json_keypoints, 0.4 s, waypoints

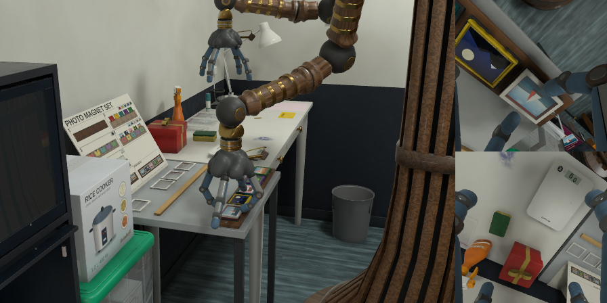R 745 -177 302, 0 0 -100, 0 100 0, 195, tips 0 -110 179, 109 0 179, 0 109 179, -109 0 179. L 362 400 31, 0 0 -100, -97 -26 0, 54, tips 0 37 167, 139 0 164, 0 -36 167, -143 0 160. Base. Camera -343 1548 631, 50 -81 -30, -85 -53 0
{"right": {"points": [744.9, -176.8, 422.3, 744.6, -284.3, 302.2, 744.7, -68.9, 302.5], "thumb": [0.0, -109.6, 178.9], "index": [109.4, 0.0, 179.0], "middle": [0.0, 109.4, 179.0], "ring": [-109.4, 0.0, 179.0]}, "left": {"points": [362.7, 399.9, 151.1, 326.8, 391.0, 31.1, 398.0, 409.9, 31.0], "thumb": [0.0, 37.0, 166.5], "index": [138.7, 0.1, 163.9], "middle": [0.2, -36.3, 166.5], "ring": [-143.0, 0.0, 160.3]}, "base": [0.0, 0.0, 0.000]}

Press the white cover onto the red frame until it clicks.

{"right": {"points": [744.7, -176.8, 422.4, 744.5, -284.3, 302.2, 744.7, -68.9, 302.6]}, "left": {"points": [362.1, 399.3, 155.9, 326.2, 390.3, 35.9, 397.6, 409.2, 35.9], "thumb": [0.0, 36.5, 165.9], "index": [143.5, 0.1, 159.6], "middle": [0.2, -35.9, 166.3], "ring": [-145.7, 0.0, 158.5]}, "base": [-0.1, -0.1, 0.000]}
